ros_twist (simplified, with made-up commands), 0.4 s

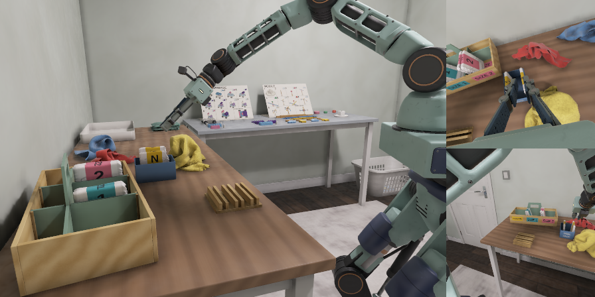R 756 -136 167, 65 30 -70, 42 -91 0, 17. Base. Camera 442 838 328, 13 -96 -24, -99 -13 -2

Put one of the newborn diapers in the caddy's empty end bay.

twist: {linear: {x: 0.045, y: 0.017, z: -0.033}, angular: {x: -0.01, y: -0.02, z: -0.02}}
gripper: {position: 0.022}
cmd_vel: {linear: {x: 0.000, y: 0.000}, angular: {z: 0.000}}
